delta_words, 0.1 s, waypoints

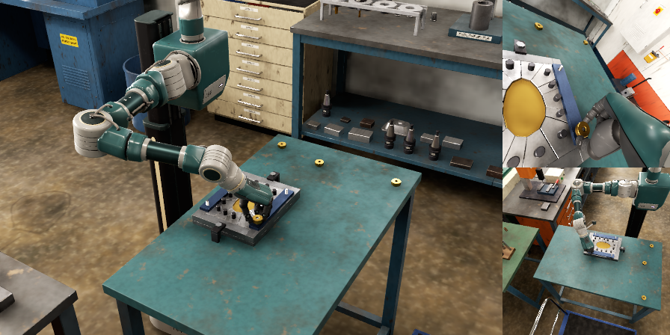R -6 936 1229, 0 100 1, 98 0 19, 12, tips 15 27 124, 15 64 125, 7 45 62, -10 43 56, -22 42 51. Base. Camera 993, -1 53 85, 100 3 0

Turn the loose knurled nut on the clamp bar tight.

R up 1 ccw 11 open 1t500499500i500501500m500500500r500500500l500500500 B500500500
